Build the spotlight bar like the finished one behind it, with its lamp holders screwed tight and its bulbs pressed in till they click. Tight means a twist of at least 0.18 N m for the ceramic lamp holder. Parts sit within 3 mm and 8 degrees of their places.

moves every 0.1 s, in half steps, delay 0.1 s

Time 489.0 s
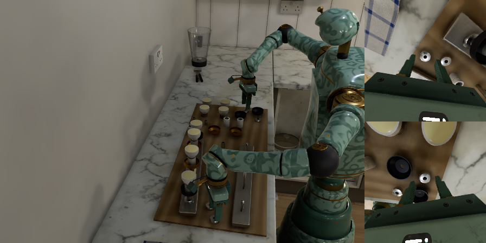C530 R577717655500600499480501598050e628637702 L522716470499600500480500598050e590646447

R499530499 L499530499
R500522500 L500522500
R503512500 L501514501
R503506500 L500506500
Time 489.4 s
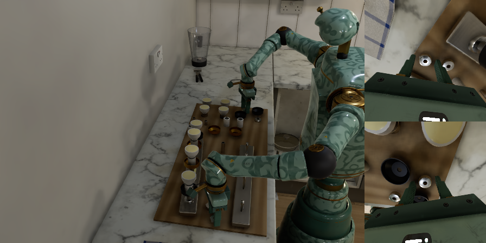C530 R576723655500600499480501598050e626640701 L522722470499600500481500598050e589648447

hold
hold
R500500500500500500460 L501500499500500500460
R500500500500500500460 L503500500500500500460
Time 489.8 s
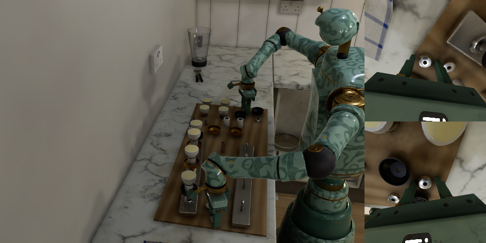C530 R576724655500600499480501598050e626640701 L521723470499600500481500598050e589648448

R500500500500500500460 L501500501500498500465
R500500500500500500490 L500500500
R500500500500500500490
R500500500500500500490
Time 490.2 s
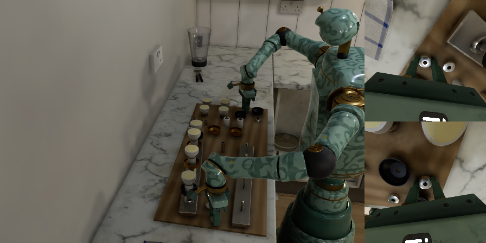C530 R576724655500600499480501598031e626640701 L522723470499600500480500598033e589648448

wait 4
L500502500
hold
hold
R501474499e503480500 L501476501
R501446493 L504448504
R499426477 L513424512
R495420459 L522414524e517470488
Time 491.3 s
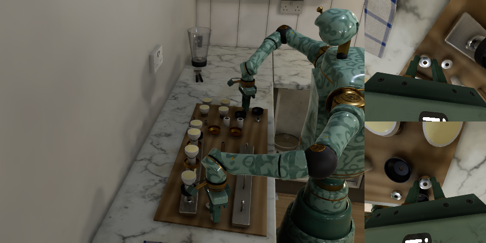C530 R576718654500600499480501598031e627637701 L522717470499600500480500598033e590646447

R490428435 L533414540
R487442415499500499500 L545420554
R488456403 L555430564
R488468397 L560440571
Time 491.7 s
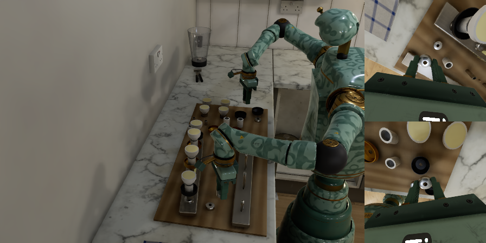C530 R575703641500600500481500598031e619627695 L529699479498600500480500598033e594641444

R485476394 L564448575
R483480393 L564454578
R485480391 L557464568
R486482393 L546474553
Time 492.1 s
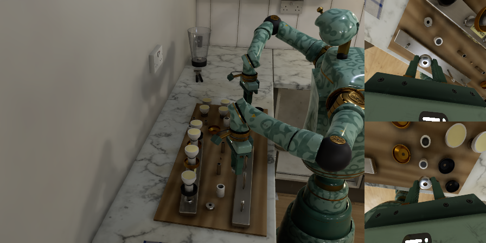C530 R572697618501600500481500598031e604620680 L542687495498600500480500598033e595638444

R485482394499498501500 L535488539
R483482393 L523498525
R483482393 L512502514501502499500
R483482393 L504504504
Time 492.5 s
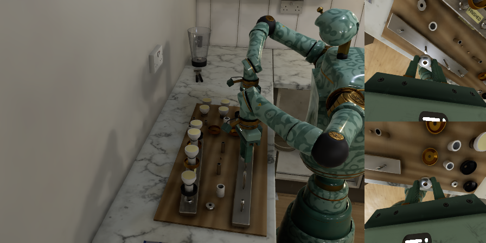C530 R569693594501600500480500598031e592615659 L550684503499600500480500598033e594636445

R483484393 L501504501
R485488394
R488494411
R490500430
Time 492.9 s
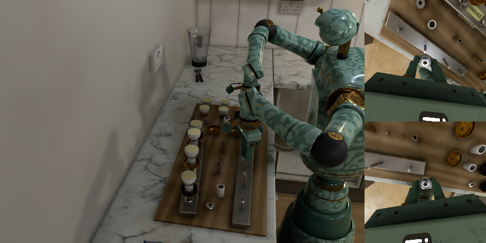C530 R566690570501600500480500598031e587614637 L551684504499600500480499598033e593636445

R492508454 L501500501
R494514472
R497512489
R499508499
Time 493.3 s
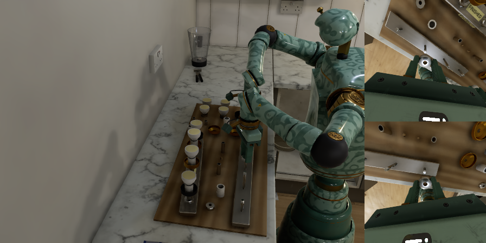C530 R564692559501600500480500598031e585617626 L551685504499600501480499598033e593636445

hold
hold
R500500500
hold
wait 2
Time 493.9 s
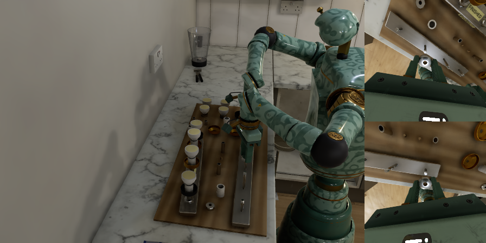C530 R564693558500600500480501598031e585618626 L551685504499600501480499598033e594636445

R501524501 L500522500
R501548501 L500546500500498500500
R501554501 L500552500
R501548501 L500546500
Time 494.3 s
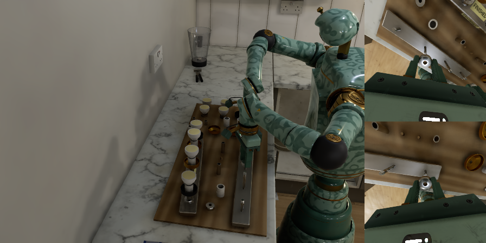C530 R564700559501600500480501598031e584621626 L550691504499600500480500598033e593638445

R501536501 L503534500
R501524501 L503524500
R501516501 L500516500
R500512500 L500512500
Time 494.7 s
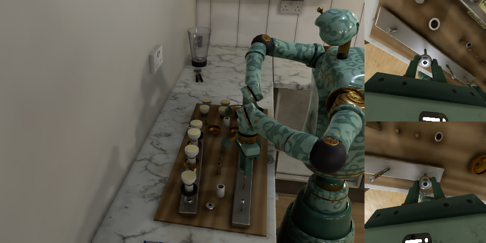C530 R564707559500600499480501598031e583626625 L550699504499600501480499598033e593641445

R500508500
hold
hold
hold
R500510500 L501514501
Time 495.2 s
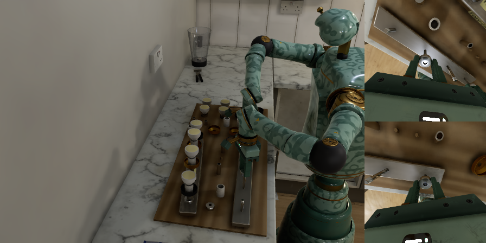C530 R564709559500600499480501598031e582627625 L550700504499600501480499598033e593641445

R500524500 L500530500
R500534500 L499540499
R500538500 L500546500
R500534500 L500548500499500501500e493506504
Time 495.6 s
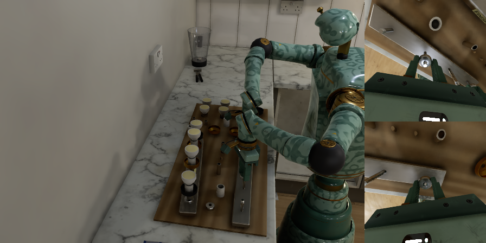C530 R564713559500600499480501598031e582630624 L550706504499600500480499598033e593643445

R500526500 L500544500
R500514500 L503536500
R500506500500500500517 L503528500
L500516500
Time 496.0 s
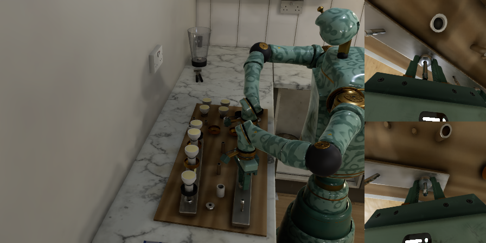C530 R564719559500600499480501598031e581634623 L550716504499600500480500598033e591645446

L500506500500500500515
L500502500
hold
hold
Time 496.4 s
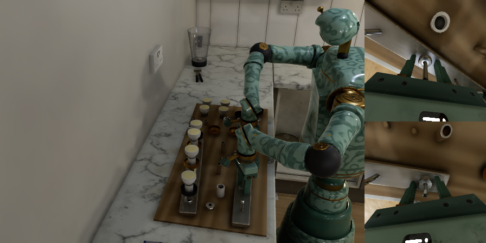C530 R564720559500600499480501598048e581634623 L550718504499600500480500598048e591645446

hold
hold
hold
R501474501500496500500 L497478497500502500500
R502446504500492503500 L490458493500504503500
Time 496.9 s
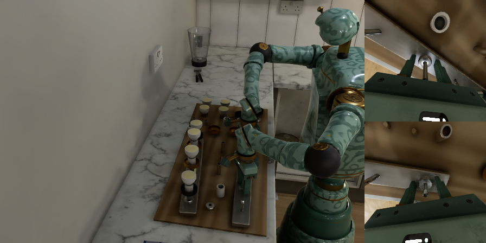C530 R564719559500600499479501598048e581634623 L550718504499600500480500598048e591645446

R506424514497484506500 L468454481499508507500
R511418529496474507500 L444462469499510510503
R517430555497470509500 L427476458499510510500
R526450580497468509503 L421488452499512510500
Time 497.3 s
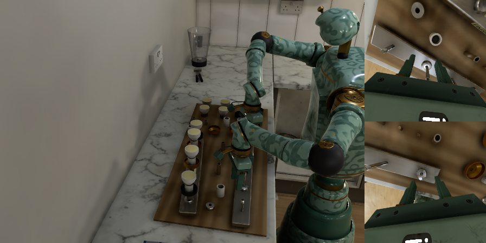C530 R565703564496600497465501594048e583624631 L541709499493600500486499599051e593643445

R532474594497468509500 L420500451497514511500
R535498600497468509500 L423510454497512511500
R535512600496468507500 L438522463499510510500
R535520600494468506500 L456530474500508508500
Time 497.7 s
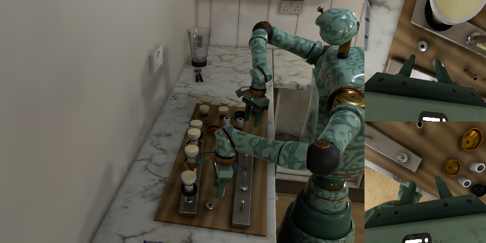C530 R572699584490599492443501582051e588620654 L524710488486599500495500600051e590644446

R536522601494468506500 L477526486499506507500
R538522602496466507500 L493520496499504504500
R539524601494466506500 L499512499500502503500
R538526600494468506500 L500506500
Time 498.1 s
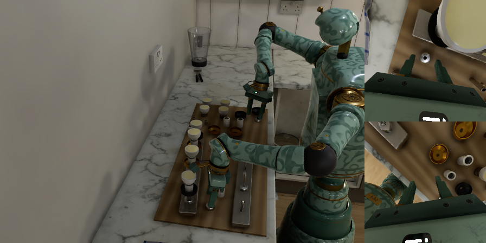C530 R579703606487598484424501565051e601628680 L519715486483598500500500600051e589646447

R536530598496468504500 L501502501
R536534593494468503500
R531536574494474503500
R524538553496480502500
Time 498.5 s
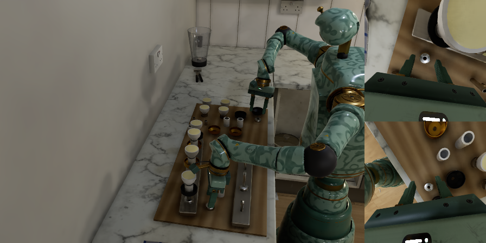C530 R587709626488596475411501545051e626639701 L519716486482598500500500600051e589646447

R512532531497486500500
R505524513500492500500
R503514503500496500500
R501508501500498500500
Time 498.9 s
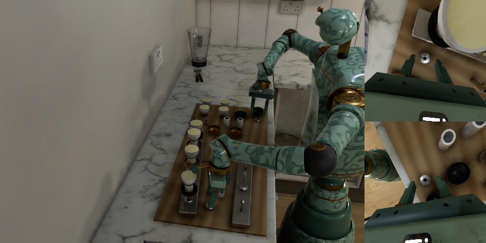C530 R589716632490595472407501537051e636644705 L519716486482598500500500600051e589646447

hold
hold
hold
R500514497 L500516500
R500528497499500501500 L500530500
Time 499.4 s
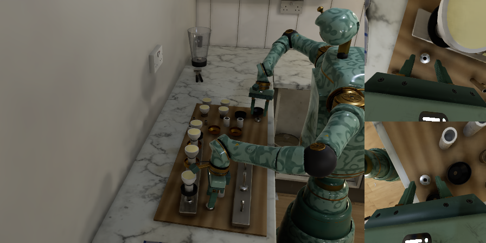C530 R589716632490595472407501536051e636645705 L519716486482598500500500600051e589646447

R500528497 L501530499
R500520500 L503522500
R500510500 L503512500
R500506500 L500506500
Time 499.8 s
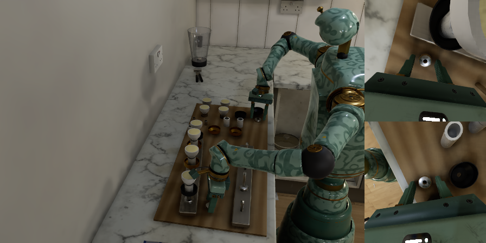C530 R589722632489595471407501536051e635647704 L519722486482598500500500600051e588648448

L500502500
hold
R503498500500500500460 L501498499500500500460
R503500500500500500460 L501500499500500500460
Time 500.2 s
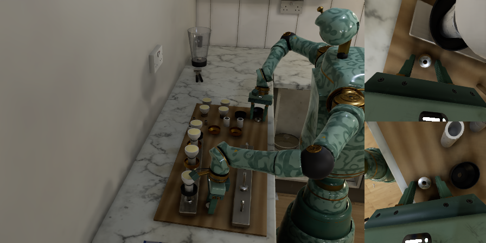C530 R588723632489595471407501536051e635648704 L519723486482598500500500600051e588648448

R500500500500500500468 L500500500500500500467
hold
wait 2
R501476499 L503480500
R500448494 L504456498
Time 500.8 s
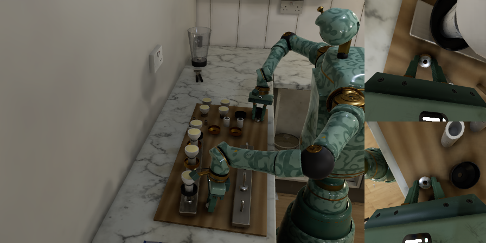C530 R589723632489595471407501536032e635648704 L519723486482598500500500600033e588649448

R495428479 L513438495
R489420462 L525430491
R482426441e441452477 L543432483
R476440421e417450459 L557438477501500499500e556486468
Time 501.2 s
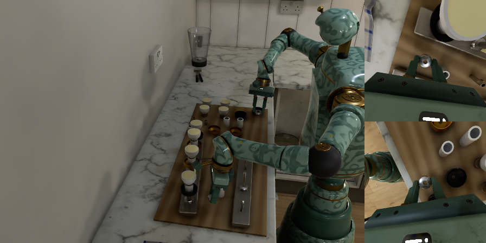C530 R587709627489595471407500536032e632641703 L522710485482598500500500600033e592645445

R472454407e407458444 L569448474e563490466
R472466402e405466434 L574456474
R471478400e409472424 L567470476500498497500
R468482400e417474418 L555478480
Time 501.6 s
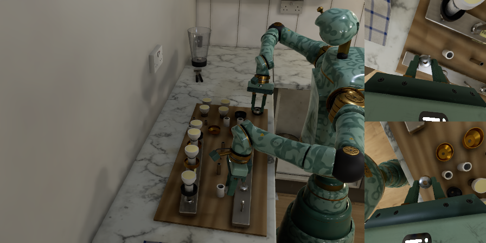C530 R582698608490596472407501536032e612632691 L536698479482598501499499600033e607644438

R469482399 L538490486
R469484399 L525500491501500499500
R469484399 L514506497
R469484399496500502500 L506506500
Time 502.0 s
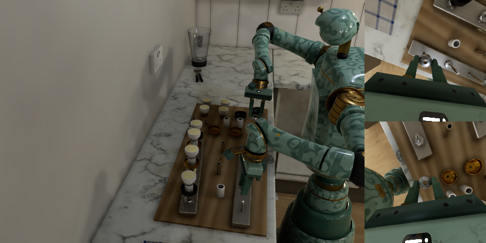C530 R576695586490596472407501536032e595626671 L545696476483598501499499600033e615645435

R468484400
R468484400
R468484400 L501500499
R468484400
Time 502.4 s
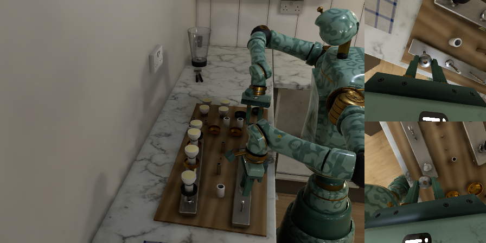C530 R569691564491595472407501536032e586624650 L546696476483599501498499600033e616645435

R468486400499500501500
R468490403
R473496416
R477504434499500501500
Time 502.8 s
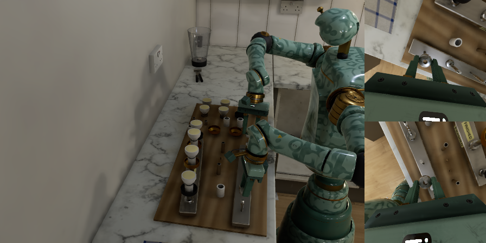C530 R563688541491595472407501536032e583625628 L546697475483599501498499600033e616645435

R485510458
R490514476
R494514492
R497510500
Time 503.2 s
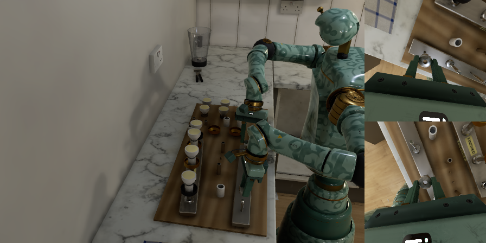C530 R559690530490595471407501536032e583629617 L546697475483599501499499600033e616645435

hold
hold
R500500500
hold
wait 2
